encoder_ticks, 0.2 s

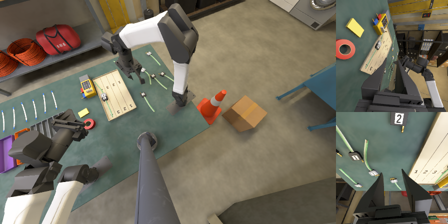R joints 25 3 112 49 99 20, 342 -183 73, 30 -3 -95, -5 100 -5, 49. L joints 34 -66 160 19 83 -108, 287 169 169, 68 -62 -39, 10 -44 89, 27. Camera -118 -37 619, 27 -24 -93, -66 -75 0
2328,2078,3327,2610,3171,2276,49,2440,1295,3874,2260,2988,819,27

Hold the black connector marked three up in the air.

2208,2038,3369,2639,3117,2123,49,2440,1295,3874,2260,2988,819,27
